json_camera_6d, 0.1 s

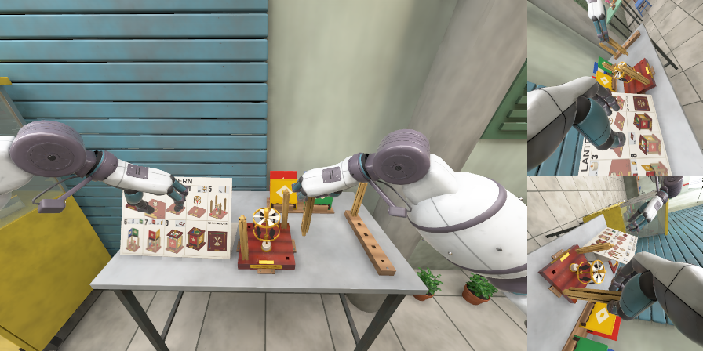R 143 57 532, 1 33 94, -100 -1 2, 17, tips 21 37 153, 33 76 154, 9 74 155. L -287 87 503, -14 63 77, -93 17 -32, 50, tips 21 -23 153, 34 -93 155, 9 -94 155. Base. Head 0 29. Camera 588, 0 -88 -48
{"right": {"position": [0.143, 0.057, 0.532], "rotation": [-0.016, 0.943, -0.333, -1.000, -0.010, 0.019], "gripper": 0.017, "thumb": [0.021, 0.037, 0.153], "index": [0.033, 0.076, 0.154], "middle": [0.009, 0.074, 0.155]}, "left": {"position": [-0.287, 0.087, 0.503], "rotation": [0.331, 0.759, -0.560, -0.933, 0.174, -0.316], "gripper": 0.050, "thumb": [0.021, -0.023, 0.153], "index": [0.034, -0.093, 0.155], "middle": [0.009, -0.094, 0.155]}, "base": [0.000, 0.000, 0.000], "head": [0.001, 0.498]}

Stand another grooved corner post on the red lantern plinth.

{"right": {"position": [0.104, 0.078, 0.516], "rotation": [-0.015, 0.941, -0.337, -1.000, -0.012, 0.012], "gripper": 0.003, "thumb": [0.022, 0.049, 0.150], "index": [0.032, 0.070, 0.153], "middle": [0.008, 0.068, 0.153]}, "left": {"position": [-0.287, 0.087, 0.503], "rotation": [0.331, 0.760, -0.560, -0.933, 0.175, -0.315], "gripper": 0.051, "thumb": [0.022, -0.022, 0.154], "index": [0.034, -0.093, 0.155], "middle": [0.009, -0.094, 0.155]}, "base": [0.000, 0.000, 0.000], "head": [0.001, 0.499]}
